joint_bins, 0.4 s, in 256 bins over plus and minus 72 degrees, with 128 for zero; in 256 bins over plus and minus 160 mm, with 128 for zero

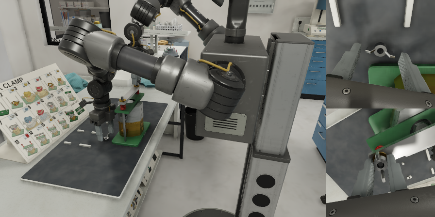R joints 131 12 -111 115 -62 31 -157, 436 -85 1051, 0 0 -100, 17 99 0, 21. L joints 109 5 -126 97 -54 15 -8, 515 78 862, -1 0 -100, -16 -99 0, 60. Torso joints 679. Base. Camera 46 827 1386, 26 -87 -43, -96 -28 0

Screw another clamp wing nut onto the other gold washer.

128 128 128 128 128 128 128 0 126 128 129 128 127 127 127 138 127 128 128 128
